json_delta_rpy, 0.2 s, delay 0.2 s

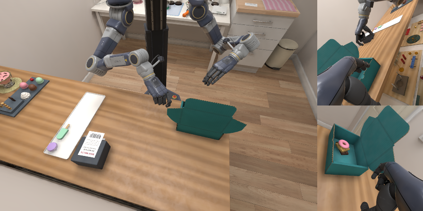R 515 -77 123, 16 4 -99, 84 51 16, 40, tips 15 9 115, 15 84 116, 6 44 74, -10 40 66, -22 39 59. L 417 220 135, 10 -26 -96, -35 89 -28, 96, tips 15 12 123, 21 -106 124, 4 -106 125, -13 -107 122, -28 -104 102. Base. Camera 955 -162 712, -58 9 -81, 17 98 -1

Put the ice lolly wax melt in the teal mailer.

{"right": {"position": {"x": 7.2, "y": -28.6, "z": -1.4}, "rotation": {"roll": -1.7, "pitch": 0.3, "yaw": 4.2}}, "left": {"position": {"x": 0.2, "y": -0.3, "z": 0.0}}}
